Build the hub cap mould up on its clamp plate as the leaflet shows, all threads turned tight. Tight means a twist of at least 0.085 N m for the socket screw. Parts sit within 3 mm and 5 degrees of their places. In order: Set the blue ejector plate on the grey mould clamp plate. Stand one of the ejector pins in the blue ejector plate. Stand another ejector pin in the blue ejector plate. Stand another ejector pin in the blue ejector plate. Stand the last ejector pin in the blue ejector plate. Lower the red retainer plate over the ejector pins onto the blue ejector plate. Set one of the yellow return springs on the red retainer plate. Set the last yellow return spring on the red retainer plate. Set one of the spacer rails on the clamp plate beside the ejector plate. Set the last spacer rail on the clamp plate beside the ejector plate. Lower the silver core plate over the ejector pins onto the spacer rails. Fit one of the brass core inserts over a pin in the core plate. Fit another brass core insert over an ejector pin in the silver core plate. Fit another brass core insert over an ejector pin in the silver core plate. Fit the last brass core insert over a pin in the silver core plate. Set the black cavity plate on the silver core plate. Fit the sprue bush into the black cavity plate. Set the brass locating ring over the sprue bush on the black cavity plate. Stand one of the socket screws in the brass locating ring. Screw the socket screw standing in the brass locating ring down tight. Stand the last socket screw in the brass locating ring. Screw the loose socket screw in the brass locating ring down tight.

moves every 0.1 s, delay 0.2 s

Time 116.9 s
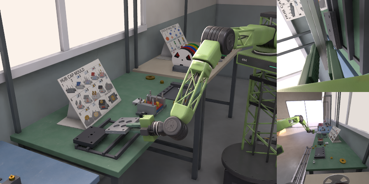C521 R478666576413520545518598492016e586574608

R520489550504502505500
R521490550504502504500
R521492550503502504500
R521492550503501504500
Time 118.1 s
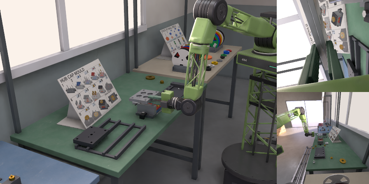C521 R504658637413504549504600499016e579543625

R518506542
R514510535501500501500
R508507520
R503502507501500501500
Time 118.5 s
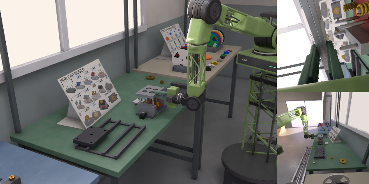C521 R513659659412502548502600499016e574542631

hold
hold
hold
R500500500502500502500
R500503500
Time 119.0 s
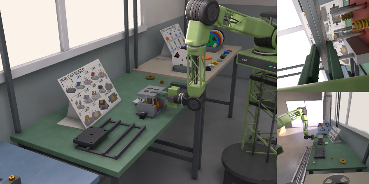C521 R514661662412502548501600499016e572544633

R500505500502500502500
R500504500
R500504500
R500504500
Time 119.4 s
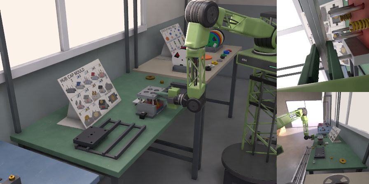C521 R514663662412500548500600500016e571547632

R501504500501500502500
R501504500
R500504500
R500504500
